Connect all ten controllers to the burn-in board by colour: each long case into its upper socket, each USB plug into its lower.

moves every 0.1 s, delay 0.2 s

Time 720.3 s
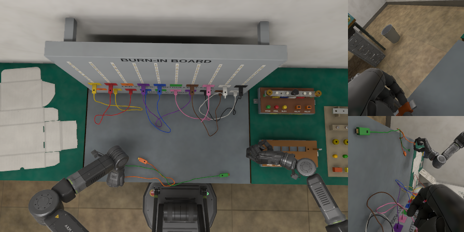C582 R592782253466559574409500458016t517525606i517569608m507544574r490540566l479539560e652729160 L435817215500600500527500596005t518467607i518441608m506455562r490457556l478458551e397732196

L478509502500495501500
L488512501
L494512500
L499508500
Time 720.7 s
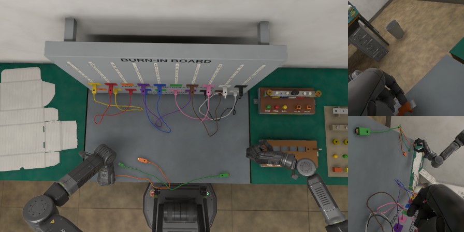C582 R592782253466559574409500458016t517525606i517569608m507544574r490540566l479539560e652729160 L425820216500600500519500598005t518467607i518441608m506455562r490457556l478458551e393730192

L500503500
hold
hold
hold
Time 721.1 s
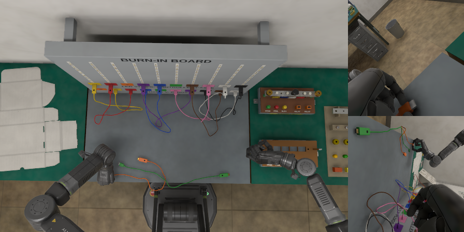C582 R592782253466559574409500458016t517525606i517569608m507544574r490540566l479539560e652729160 L424823216499600500519500598005t518467607i518441608m506455562r490457556l478458551e394732192

L500500500500499499500t500492496i502509495
Lt500497499i501503499
Lt500501500i500499500
Lt500502500
Lt500503501i499498500
Lt500503501i499498500
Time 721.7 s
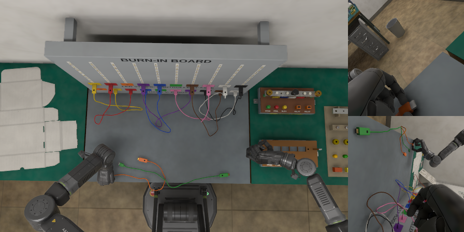C582 R592782253466559574409500458016t517525606i517569608m507544574r490540566l479539560e652729160 L424823216500600500518500598005t518468607i519440608m506455562r490457556l478458551e394732192

Lt500505500i499493500m500501502r500501501l500501501
Lt499505499i499492499m500502506r500501502l500500503
Lm500502507r500502506l500501504
Lm500501507r500501504l501502506
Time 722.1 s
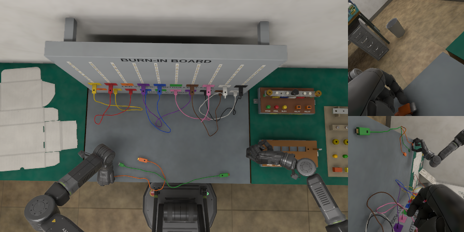C582 R592782253466559574409500458016t517525606i517569608m507544574r490540566l479539560e652729160 L424823216500600500518500598011t518472607i518437609m506455563r490457556l478458551e394732192

L500498500m500500506r500503504
L502492500r500502503l500500502
L506485500r500501503l500500502
L509478500m500500501
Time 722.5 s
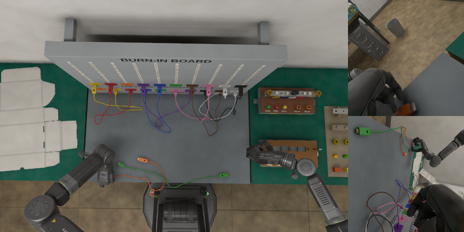C582 R592782253466559574409500458016t517525606i517569608m507544574r490540566l479539560e652729160 L424823216500600500518500598017t517475606i517431608m506457572r490460561l478460557e394732192

L510475500
L510474500r500499501l501501501e497489501
L509477500r500499501
L506486499r500499501
